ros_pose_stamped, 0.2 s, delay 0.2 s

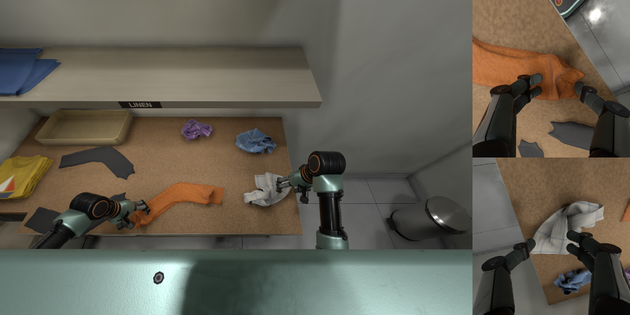R 380 -201 918, 9 17 -98, 9 98 18, 49, tips 0 -34 146, 12 32 146, -12 32 146. L 304 392 824, 14 -12 -98, -72 67 -18, 51, tips 0 46 145, 12 -21 147, -12 -22 147. Base. Head 0 58. Camera 118 0 1564, 53 0 -85, 0 -100 0
right_pose: {position: {x: 0.3799, y: -0.2010, z: 0.9176}, orientation: {x: 0.050, y: 0.994, z: 0.089, w: 0.039}}
right_gripper: {position: 0.0487}
right_thumb: {thumb_x: 0.0000, thumb_y: -0.0339, thumb_z: 0.1459}
right_index: {index_x: 0.0115, index_y: 0.0318, index_z: 0.1464}
right_middle: {middle_x: -0.0115, middle_y: 0.0321, middle_z: 0.1464}
left_pose: {position: {x: 0.3040, y: 0.3916, z: 0.8238}, orientation: {x: -0.395, y: 0.914, z: -0.082, w: 0.039}}
left_gripper: {position: 0.0509}
left_thumb: {thumb_x: 0.0000, thumb_y: 0.0462, thumb_z: 0.1448}
left_index: {index_x: 0.0115, index_y: -0.0212, index_z: 0.1466}
left_middle: {middle_x: -0.0115, middle_y: -0.0223, middle_z: 0.1468}
base: {forward: 0.0000, left: 0.0000, turn_left: 0.000}
head: {pan: 0.001, tilt: 1.012}

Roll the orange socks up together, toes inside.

right_pose: {position: {x: 0.3804, y: -0.2008, z: 0.9176}, orientation: {x: 0.051, y: 0.994, z: 0.089, w: 0.038}}
right_thumb: {thumb_x: 0.0000, thumb_y: -0.0336, thumb_z: 0.1459}
right_index: {index_x: 0.0115, index_y: 0.0322, index_z: 0.1462}
right_middle: {middle_x: -0.0115, middle_y: 0.0328, middle_z: 0.1461}
left_pose: {position: {x: 0.3093, y: 0.3856, z: 0.8197}, orientation: {x: -0.394, y: 0.911, z: -0.116, w: 0.049}}
left_gripper: {position: 0.0341}
left_thumb: {thumb_x: 0.0000, thumb_y: 0.0469, thumb_z: 0.1459}
left_index: {index_x: 0.0115, index_y: -0.0134, index_z: 0.1466}
left_middle: {middle_x: -0.0115, middle_y: -0.0127, middle_z: 0.1469}
base: {forward: 0.0001, left: -0.0002, turn_left: 0.000}
head: {pan: 0.000, tilt: 1.011}
